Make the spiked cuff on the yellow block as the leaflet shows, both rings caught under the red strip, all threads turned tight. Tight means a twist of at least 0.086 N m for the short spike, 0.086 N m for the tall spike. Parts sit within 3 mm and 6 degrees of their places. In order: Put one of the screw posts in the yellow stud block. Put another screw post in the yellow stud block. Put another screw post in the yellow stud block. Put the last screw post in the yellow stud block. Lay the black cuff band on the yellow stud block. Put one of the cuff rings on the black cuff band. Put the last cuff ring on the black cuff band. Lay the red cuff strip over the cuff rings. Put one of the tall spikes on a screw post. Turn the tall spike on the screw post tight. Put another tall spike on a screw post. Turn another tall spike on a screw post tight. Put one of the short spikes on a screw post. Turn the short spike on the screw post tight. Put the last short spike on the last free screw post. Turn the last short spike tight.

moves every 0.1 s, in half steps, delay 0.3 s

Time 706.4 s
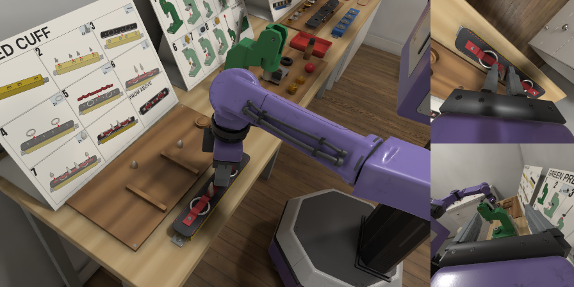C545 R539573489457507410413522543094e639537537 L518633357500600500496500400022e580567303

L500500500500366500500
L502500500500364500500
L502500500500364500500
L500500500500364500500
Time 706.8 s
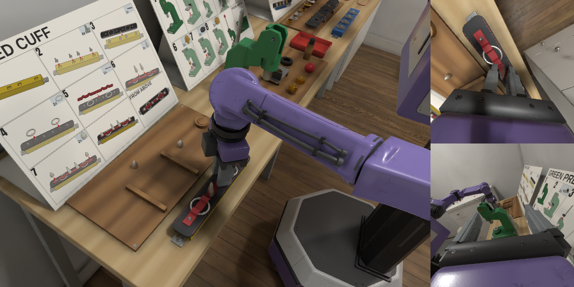C545 R539573489457507410413522543094e639537537 L518632357500600500538500408022e580567303

L500500500500364500500
L500500500500364500500
L500500500500364500500
L500500500500364500500
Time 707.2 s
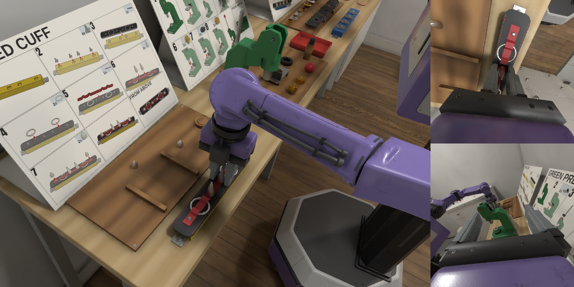C545 R539573489457507410413522543094e639537537 L518632357500600500594500466022e580567303

L500500500498364500500
L500500500498364500500
L500500500500364500500
L500500500500364500500
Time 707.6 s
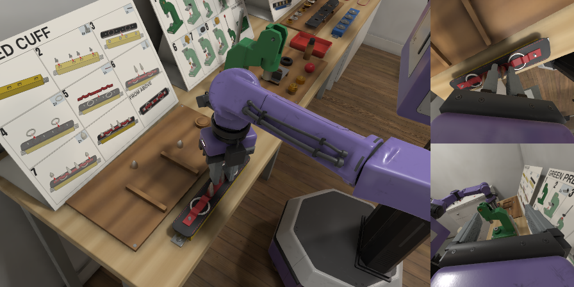C545 R539573489457507410413522543094e639537537 L518632357500600500588500547022e581567303

L502498500500364500500
L500498500500364500500
L500500500500364500500
L500500500500364500500
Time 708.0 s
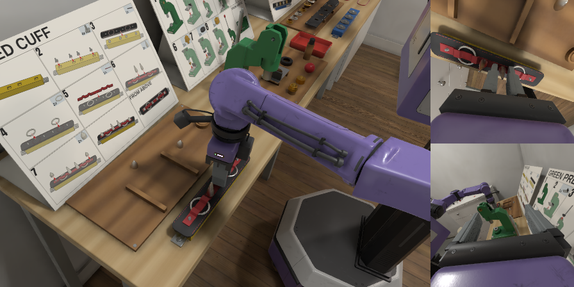C545 R539573489457507410413522543094e639537537 L518632357500600500525500597022e581567303

L500500500498364500500
L500500500498364500500
L500500500500364500500
L502500500500364500500
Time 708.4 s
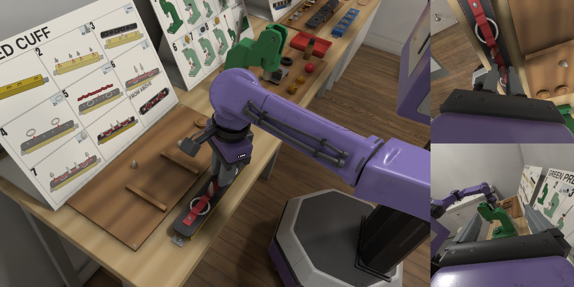C545 R539573489457507410413522543094e639537537 L518632357500600501445500584022e581567303

L500500500500364500500
L500500500500364500500
L500500500500364500500
L500500500500364500500
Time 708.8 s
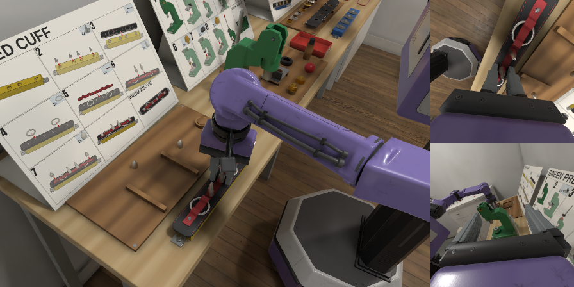C545 R539573489457507410413522543094e639537537 L518632357500600500401500516022e581567303

L500500500500372500500
L500500500500410500500
L500500500500454500478
hold
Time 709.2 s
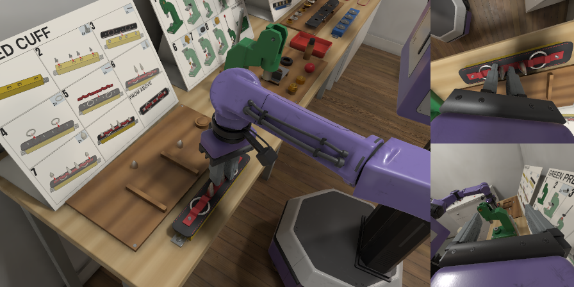C545 R539573489457507410413522543094e639537537 L518632357500600500422500438022e581567303

hold
hold
hold
hold
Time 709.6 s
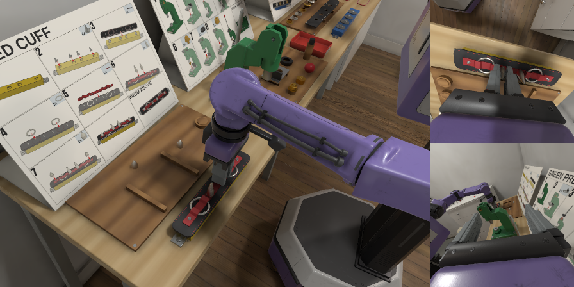C545 R539573489457507410413522543094e639537537 L518632357500600500452500412014e580567303

L500500500500546500500
L500500500500592500500
L500500500500626500500
L500500500500634500500
L502500500500636500500
L502500500500636500500
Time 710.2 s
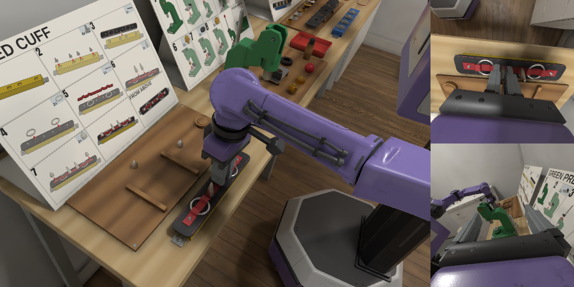C545 R539573489457507410413522543094e639537537 L518632357500600500440500420014e580567303

L502500500500636500500
L502500500500636500500
L502500500500636500500
L502500500500636500500
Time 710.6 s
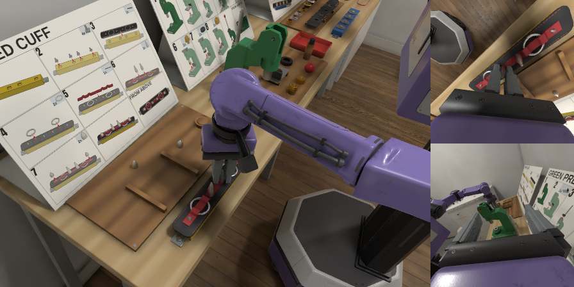C545 R539573489457507410413522543094e639537537 L518632357500600500401500488014e581567303

L502500500500636498500
L502500500500636498500
L500500500500636500500
L500500500500636500500
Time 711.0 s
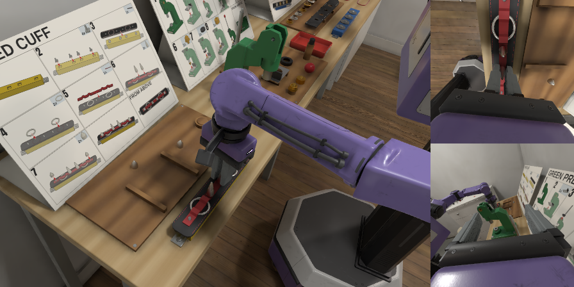C545 R538573489457507410413522543094e639537537 L518632357499600500432499573014e581567303

L502500500500636500500
L502500500500636500500
L502500500500636500500
L500500500500636500500
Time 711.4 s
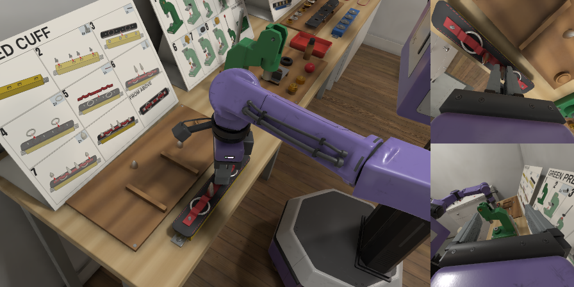C545 R539573489457507410413522543094e639537537 L518632357500600500508500600014e580567303

L500500500500636500500
L500500500500636500500
L500500500500636500500
L502500500500636500500
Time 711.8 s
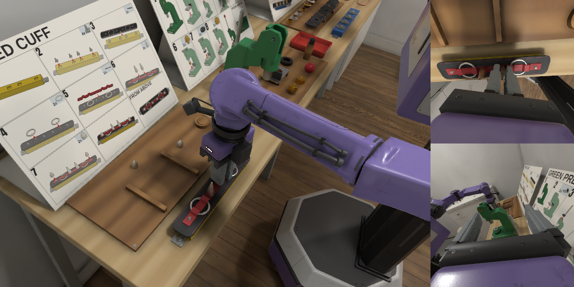C545 R539573489457507410413522543094e639537537 L518632357500600500579500561014e580567303

L502500500500636500500
L502500500500636500500
L500500500500636498500
L500500500500636498500
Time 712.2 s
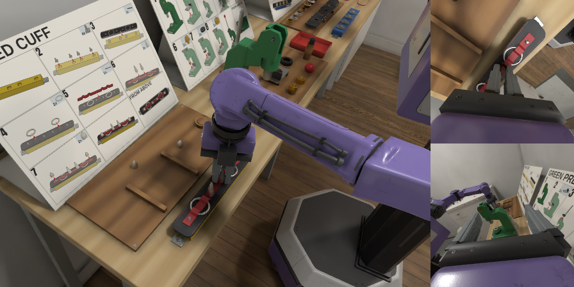C545 R539573489457507410413522543094e639537537 L518632357500600500599500483014e581567303

L500500500500636498500
L500500500500630500500
L500500500500590500500
L500500500500546500500
